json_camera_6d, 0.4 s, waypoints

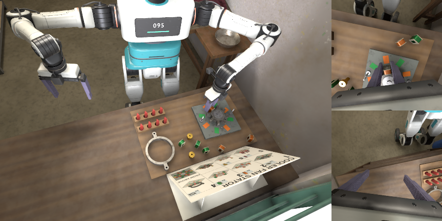R -392 -66 833, -7 52 85, 100 4 6, 128. L 225 -17 1019, -8 51 86, 77 -52 38, 30. Base. Camera 900, 8 -52 -85
{"right": {"position": [-0.392, -0.066, 0.833], "rotation": [0.007, -0.855, 0.519, 0.997, 0.045, 0.060], "gripper": 0.128}, "left": {"position": [0.225, -0.017, 1.019], "rotation": [-0.634, -0.688, 0.353, 0.770, -0.515, 0.377], "gripper": 0.030}, "base": [0.000, 0.000, 0.000]}

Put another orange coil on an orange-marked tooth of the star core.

{"right": {"position": [-0.392, -0.066, 0.833], "rotation": [0.007, -0.855, 0.519, 0.997, 0.045, 0.060], "gripper": 0.128}, "left": {"position": [0.236, -0.073, 1.003], "rotation": [-0.778, -0.566, 0.271, 0.623, -0.646, 0.440], "gripper": 0.036}, "base": [0.000, 0.000, 0.000]}
